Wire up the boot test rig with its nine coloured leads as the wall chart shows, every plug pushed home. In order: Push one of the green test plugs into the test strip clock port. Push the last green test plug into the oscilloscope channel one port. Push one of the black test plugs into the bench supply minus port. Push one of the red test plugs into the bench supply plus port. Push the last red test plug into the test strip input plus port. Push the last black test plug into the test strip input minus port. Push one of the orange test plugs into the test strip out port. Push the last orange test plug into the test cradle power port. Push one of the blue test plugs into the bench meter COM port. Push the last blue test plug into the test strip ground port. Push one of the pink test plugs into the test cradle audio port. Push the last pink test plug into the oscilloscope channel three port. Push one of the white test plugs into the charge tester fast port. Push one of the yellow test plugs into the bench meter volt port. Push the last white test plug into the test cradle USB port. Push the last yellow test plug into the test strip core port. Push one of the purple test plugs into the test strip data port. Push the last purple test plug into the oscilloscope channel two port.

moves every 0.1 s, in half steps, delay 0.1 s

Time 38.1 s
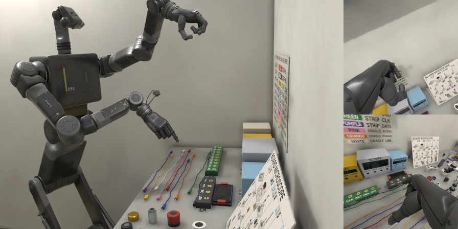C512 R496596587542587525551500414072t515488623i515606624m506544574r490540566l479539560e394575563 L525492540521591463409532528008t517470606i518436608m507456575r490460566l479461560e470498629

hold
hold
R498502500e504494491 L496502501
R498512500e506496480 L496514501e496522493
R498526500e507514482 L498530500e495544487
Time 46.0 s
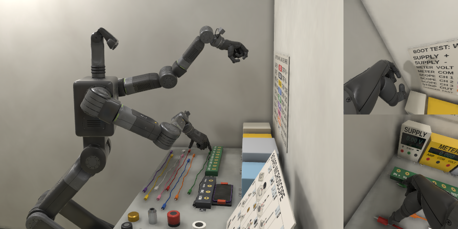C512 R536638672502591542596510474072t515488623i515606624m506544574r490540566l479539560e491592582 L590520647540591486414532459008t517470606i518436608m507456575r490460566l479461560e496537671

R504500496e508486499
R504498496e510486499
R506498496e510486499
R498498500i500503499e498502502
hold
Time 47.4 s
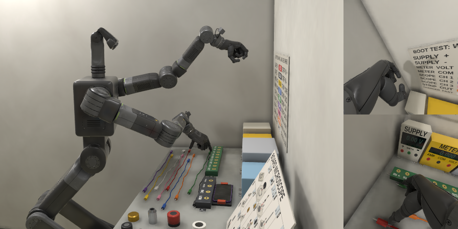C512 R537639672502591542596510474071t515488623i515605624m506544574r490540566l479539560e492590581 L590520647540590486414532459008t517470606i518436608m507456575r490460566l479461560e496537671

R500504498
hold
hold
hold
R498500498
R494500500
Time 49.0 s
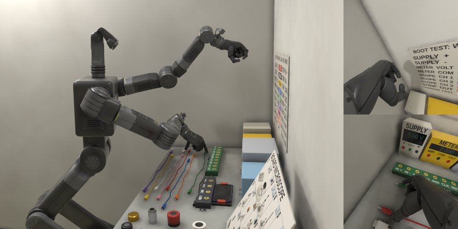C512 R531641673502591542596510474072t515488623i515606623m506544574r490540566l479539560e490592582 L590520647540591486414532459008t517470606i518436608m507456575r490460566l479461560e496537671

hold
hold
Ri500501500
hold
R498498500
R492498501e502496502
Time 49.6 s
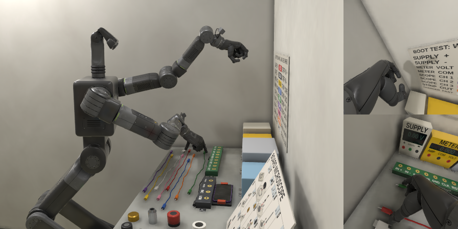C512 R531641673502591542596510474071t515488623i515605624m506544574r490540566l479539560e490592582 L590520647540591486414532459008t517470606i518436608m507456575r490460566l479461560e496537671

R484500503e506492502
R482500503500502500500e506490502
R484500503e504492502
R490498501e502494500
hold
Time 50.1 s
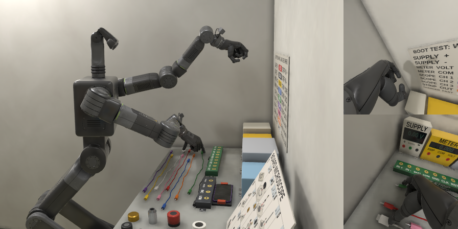C512 R527641674502591542596510473071t515488623i515604624m506544574r490540566l479539560e491591582 L590520647540591486414532459008t517470606i518436608m507456575r490460566l479461560e496537671

hold
Rt500503501i500497501
Rt500509501i500491501
Rt500511501i500488501
Rt500512500i500488498
Rt500509497i500489491
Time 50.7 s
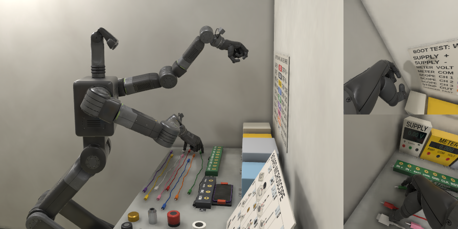C512 R527641674502591542596510473059t515496624i515595626m506544574r490540566l479539560e492590582 L590520647540591486414532459008t517470606i518436608m507456575r490460566l479461560e496537671

Rt500511491i501488483
Rt501513483i501489485
Ri501490491
Rt500510490i501490497
Rt500510497i501489500
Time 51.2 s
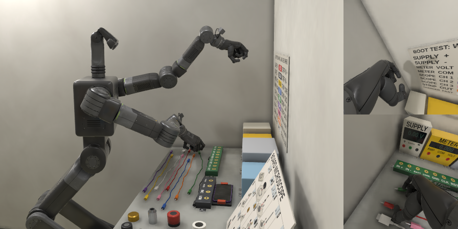C512 R527641674502591542596510473030t517515610i516576608m506544574r490540566l479539560e492590582 L590520647540591486414532459008t517470606i518436608m507456575r490460566l479461560e496537671

Rt501511499i501495500
Rt501510500i500495500
Ri500496500
Rt500501500i500498500
Rt500498499i501494498m500500499r500500499l500500499
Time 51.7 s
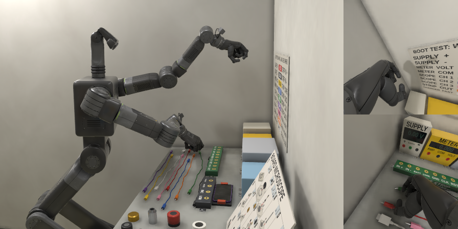C512 R527641674502591542596510473011t517529607i517565608m506544574r490540566l479539560e492590582 L590520647540591486414532459008t517470606i518436608m507456575r490460566l479461560e496537671

Rt500498500i500499500m500500501r500501500
Rt500500499i500498499m500500501r500501500
Rt501507498i501495498m500500498r500500498l500500499
Rt500502500i500501500m500501500r500499500l500500501
R498494498t500502500i500498500m500500499l501500500
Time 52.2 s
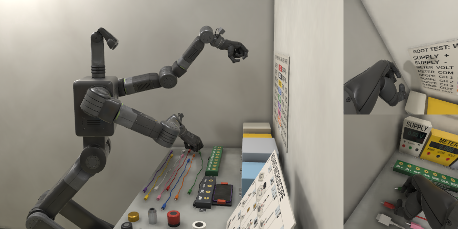C512 R527641674502591542596510473008t517529606i518562607m506543574r490541566l479539559e492590582 L590520647540591486414532459008t517470606i518436608m507456575r490460566l479461560e496537671

R500492498t500499501i499503501m500500502r500500501l500500501
R500488498m500500501
R500488498
R500486498
R502486498
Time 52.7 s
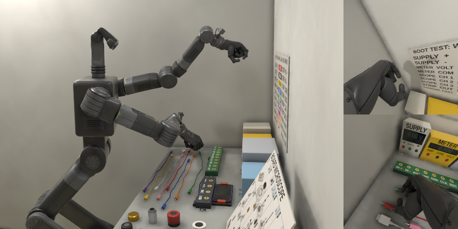C512 R528640674502591541596510473008t518531606i518563607m506544574r490540566l478539560e492590582 L590520647540591486414532459008t517470606i518436608m507456575r490460566l479461560e496537671

R502488498
R502490494
R503492492500498498500
R503494490500498496500
R503496490
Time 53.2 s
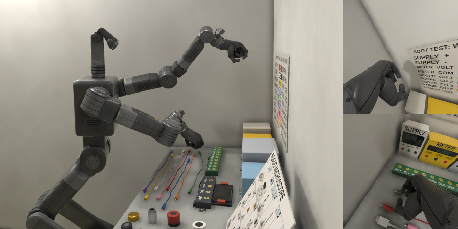C512 R529637673502591542596510473008t518531606i518563607m506544574r490540566l478539560e493589581 L590520647540591486414532459008t517470606i518436608m507456575r490460566l479461560e496537671

R503498488500500496500
R505498488
R503500490498498498500
R503500490498498496500
R503502488
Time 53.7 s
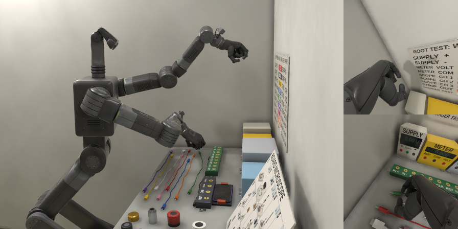C512 R530637670504591541596507474008t518531606i518563607m506544574r490540566l478539560e493589578 L590520647540591486414532459008t517470606i518436608m507456575r490460566l479461560e496537671

R503502488500500498500
R503500490500498498500
R503500490498498496500
R503500490
R503500488500500496500
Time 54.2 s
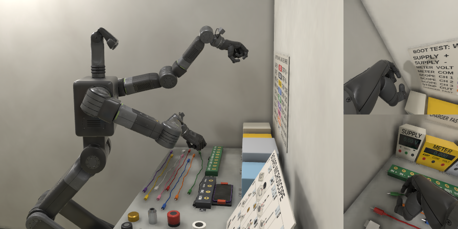C512 R531638668506591541597504475008t518531606i518563607m506544574r490540566l478539560e493590576 L590520647540591486414532459008t517470606i518436608m507456575r490460566l479461560e496537671

R503500488500500496500e505494490
R503502490
R503500492498498498500
R501500492498498498500
R501498492
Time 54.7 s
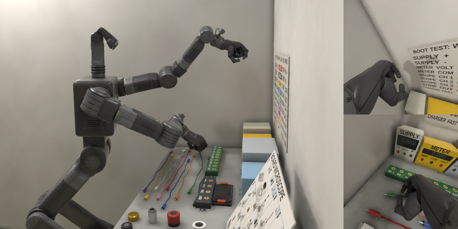C512 R532639665509591540597502476008t518531606i518563607m506544574r490540566l478539560e494589574 L590520647540591486414532459008t517470606i518436608m507456575r490460566l479461560e496537671

R500500496500500498500
hold
R498498500
hold
R500498502502498500500
R505506512506486500500
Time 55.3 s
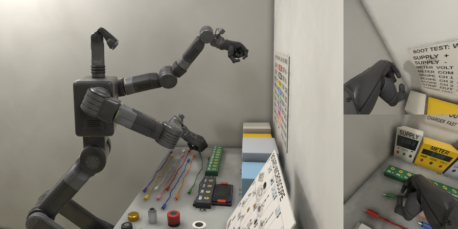C512 R533639664510591540597500476008t518531606i518563607m506544574r490540566l478539560e494589573 L590520647540591486414532459008t517470606i518436608m507456575r490460566l479461560e496537671

R510514523510474503500
R512522529512468503500
R512524527512470503500
R507528517508480501500
R500526506
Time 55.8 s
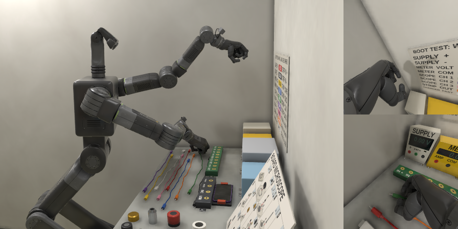C512 R535644671498588548600503497008t518531606i518563607m506544574r490540566l478539560e494590571 L590520647540591486414532459008t517470606i518436608m507456575r490460566l479461560e496537671

R496516502
R498504500500500500500
R498500498i500501501
hold
hold
R498504500
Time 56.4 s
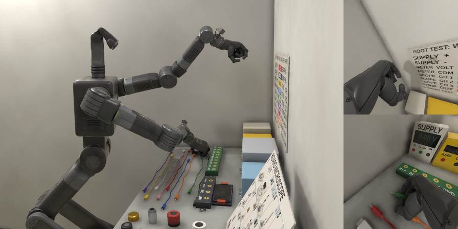C512 R535647671497587549600503501008t518531606i518563607m506544574r490540566l478539560e493592572 L590520647540591486414532459008t517470606i518436608m507456575r490460566l479461560e496537671

R498508500
Ri499501502
R496508500t500503500i500499502
R496510500t500505500i500497501
Ri500496501
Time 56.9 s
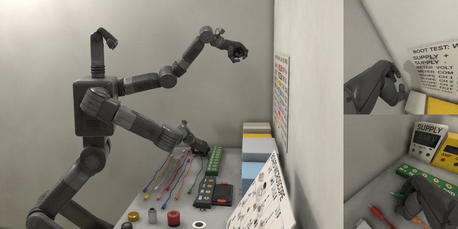C512 R536648671497587549600503501006t518532606i518562607m506544574r490540566l478539560e493592572 L590520647540591486414532459008t517470606i518436608m507456575r490460566l479461560e496537671

R496512500
Ri500497501
Rt499498500i499501501
Rt500505497i501494498m500500498r500500498l501500498
Rt501512494i502489495m500500497r500500497
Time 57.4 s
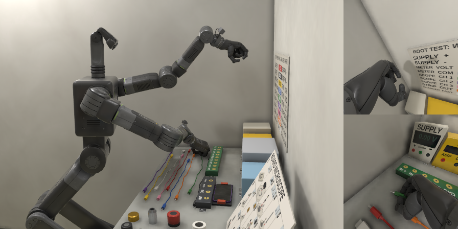C512 R536648671497587549600503501002t518534606i518559606m506544574r490540566l478539560e493592572 L590520647540591486414532459008t517470606i518436608m507456575r490460566l479461560e496537671

Rt502515492i503486493m500500497r500500497l501500497
Rt501514493m500500497r500500497
Rm500500497r500500497l501500497
Rm500500497r500500497
Rm500500497r500500497l500500498
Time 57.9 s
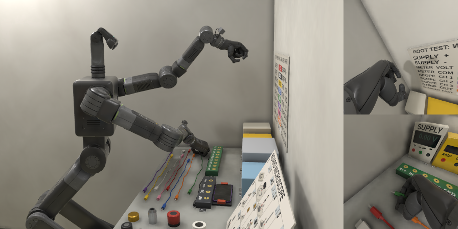C512 R536648671497587549600503501000t518536605i519558606m506544569r490540561l479539555e493592572 L590520647540591486414532459008t517470606i518436608m507456575r490460566l479461560e496537671

R498494500500500500500m500500497r500500497l500500498
R496480500500500502500
R494462498498500502500t502515492i503485493m500500497r500501498l500501498
R494442494496498498500t501510495i502489495m500500497
R497432492493492491500t500506497i501494497r499501498l500501498e521462487
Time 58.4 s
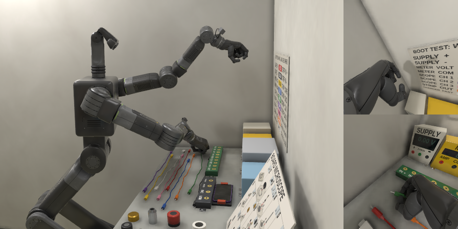C512 R535643671497588548600503501000t518536605i518558607m506544565r491540558l479540552e493591571 L590520647540591486414532459008t517470606i518436608m507456575r490460566l479461560e496537671

R499436484487486485500m500501498r499501499l500501499e525454486
R502448478481482481500
R500460476479480479500t501506497r500502499l500501499
R500470476477478478500
R500476476477478478500
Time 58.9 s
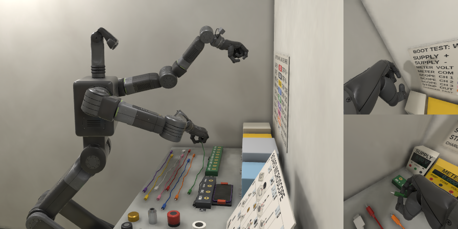C512 R536629666505594535598488516000t518536606i518558607m506545562r490542556l478541551e499580567 L590520647540591486414532459008t517470606i518436608m507456575r490460566l479461560e496537671

R500480476478478476500
R500484476478478476500
R498486476478478476500
R500486474478478476500e509468485
R502488474477478478500e509468485
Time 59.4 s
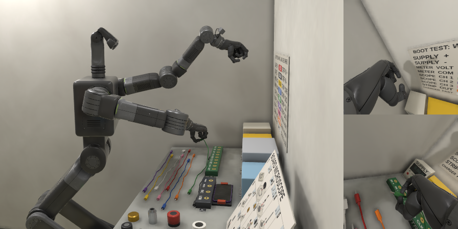C512 R537625659521596517588474539000t518536606i518558607m506545562r490543556l478542550e502573562 L590520647540591486414532459008t517470606i518436608m507456575r490460566l479461560e496537671

R502490474477478478500e507472484
R502492474478480476500e505476484
R504490474478478476500e503474484
R504492474478478476500e503476482
R506494472480480477500e503476482
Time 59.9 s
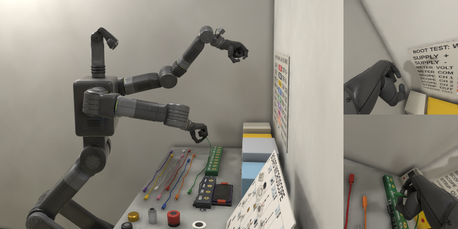C512 R539622651540592503571467562000t518536606i518558607m506545562r490543556l478542550e503565558 L590520647540591486414532459008t517470606i518436608m507456575r490460566l479461560e496537671

R506496472479478479500
R508494474477478478500
R508498472478480476500
R508500472478478476500
R510498473478478476500
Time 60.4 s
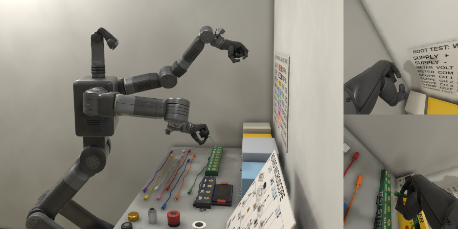C512 R542622643559581496550469581000t518536606i518558607m506545562r490543556l478542550e504559553 L590520647540591486414532459008t517470606i518436608m507456575r490460566l479461560e496537671

R512500473478478476500
R512502471480480477500e499482484
R512502471478478476500
R512502473477478478500
R514502471477478478500
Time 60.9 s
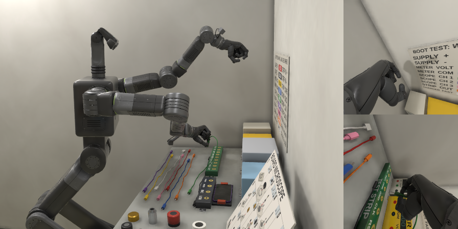C512 R546622636576565494525479594000t518536606i518558607m506545562r490543556l478542550e503555548 L590520647540591486414532459008t517470606i518436608m507456575r490460566l479461560e496537671

R514504469478480476500
R514504471480480477500
R516508473479480479500e492510473
R516520477483482483500e492524477
R515530479487486487500e493528485
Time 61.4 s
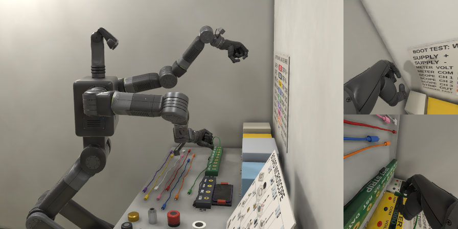C512 R551623628588547499504495600000t518536606i518558607m506545562r490543556l478542550e502554542 L590520646540591486414532459008t517470606i518436608m507456575r490460566l479461560e496537671

R511534487493492491500
R508530495
R502518500
hold
hold
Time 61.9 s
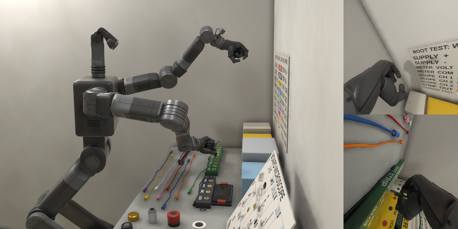C512 R554631626591542501499499600000t518536606i518558607m506545562r490543556l478542550e501560540 L590520646540591486414532459008t517470606i518436608m507456575r490460566l479461560e496537671

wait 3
R500496502
R500496504
hold
hold
R498498500
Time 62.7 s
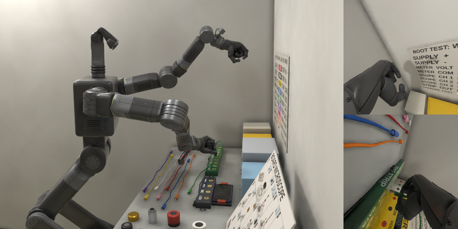C512 R554630626591542501499499600000t518536606i518558607m506545562r490543556l478542550e501560540 L590520646540591486414532459008t517470606i518436608m507456575r490460566l479461560e496537671

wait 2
R500498500502500498500
R502500500506500498500
R502502500506500498500t501505498i501493496
hold
R498500502
R498502502
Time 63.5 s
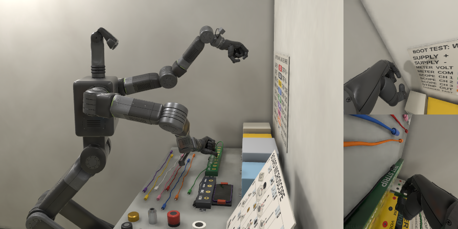C512 R555631626591541503499496600000t518536606i519557607m506545562r490543556l478542550e500563539 L590520646540591486414532459008t517470606i518436608m507456575r490460566l479461560e496537671

R498504502
R498506500
R498506500
R498504500
R498502500
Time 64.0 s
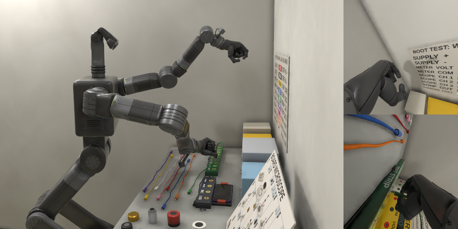C512 R554633626591541503499496600000t518536606i519557607m506545562r490543556l478542550e500564539 L590520646540591486414532459008t517470606i518436608m507456575r490460566l479461560e496537671

Rt501506498
Rt501508497i502492495
Rt501510496i502490494
Rt502512494i503488493
R498502500t502514493i503486491
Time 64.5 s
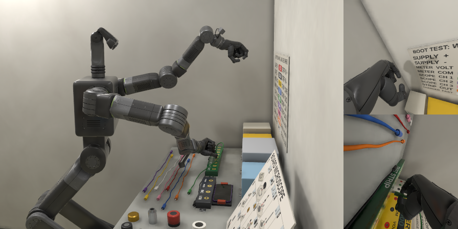C512 R554633626591541503499496600000t518536606i519557607m506545562r490543556l478542550e500565539 L590520647540591486414532459008t517470606i518436608m507456575r490460566l479461560e496537671

R498506500t502515492
R496510500
R496514498i503485490
R496516498t503514493
R496516498
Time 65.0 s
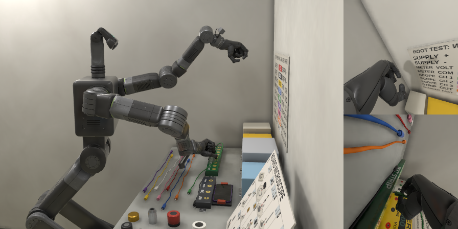C512 R554634626591541503499496600000t518537605i519558607m506545562r490543556l478542550e499566539 L590520647540591486414532459008t517470606i518436608m507456575r490460566l479461560e496537671

R496518496
R496520496
R496520496
R494520496
hold
